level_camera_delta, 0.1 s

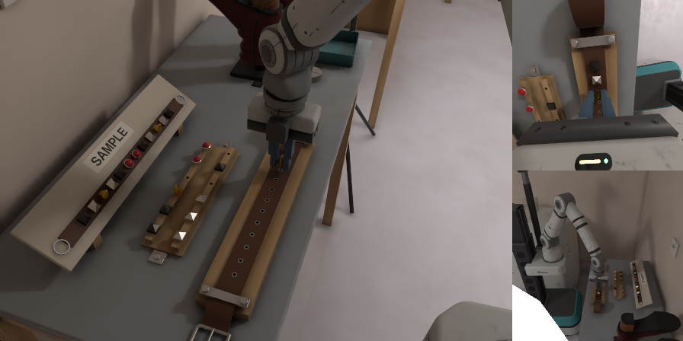R 48 540 584, -1 100 1, 94 1 -33, 12. Camera 586, 1 70 72, 100 -1 0

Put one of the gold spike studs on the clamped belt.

R501508500500500500488
